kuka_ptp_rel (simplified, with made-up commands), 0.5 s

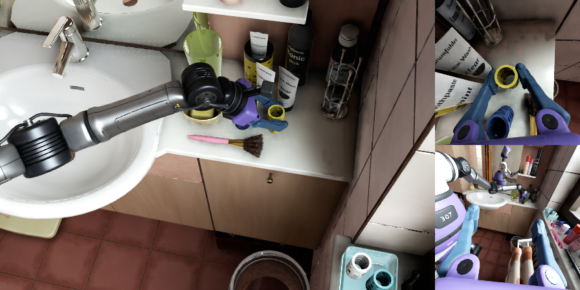R joints 51 27 -25 88 -54 85 -48, 483 -96 320, -29 95 -8, 95 28 -12, 100. L joints 22 55 15 53 -131 52 -11, 512 813 56, 63 35 -69, 48 -88 0, 32. Torso joints 221. Camera 634 292 910, -22 42 -88, 93 36 -7

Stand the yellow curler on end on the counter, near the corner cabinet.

R: PTP_REL {A1 -0.01, A2 0.03, A3 0.00, A4 0.15, A5 -0.02, A6 -0.07, A7 0.08}
L: PTP_REL {A1 21.85, A2 -5.44, A3 -13.49, A4 -15.55, A5 -11.78, A6 -4.07, A7 5.57}
L: GRIP(27.9)
